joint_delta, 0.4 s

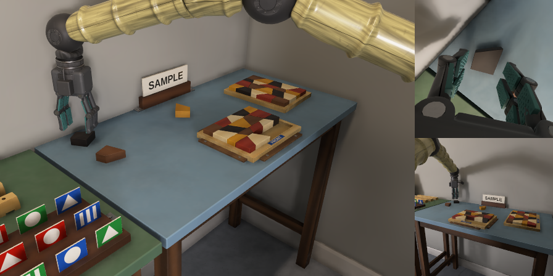R joints 114 -7 -9 45 12 -70 80, 1019 -167 63, 0 0 -100, -99 -15 0, 58. Torso joints 477. Camera 440 600 530, 25 -84 -48, -95 -31 4

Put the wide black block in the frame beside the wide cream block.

R499501500500499502498500
